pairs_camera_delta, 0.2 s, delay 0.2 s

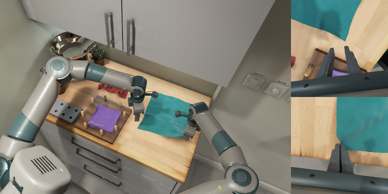R 220 218 1166, -6 61 79, 41 -71 58, 2. L -49 105 1173, -7 60 80, 18 79 -58, 29. Base. Camera 1092, 6 -61 -79

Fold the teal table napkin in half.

R: position x=+0 y=+0 z=+0 grip=+1 | L: position x=+19 y=+27 z=+20 rotation rx=-1.2 ry=+11.1 rz=+15.1 | base forward=+0 left=+0 turn_left=+0.0
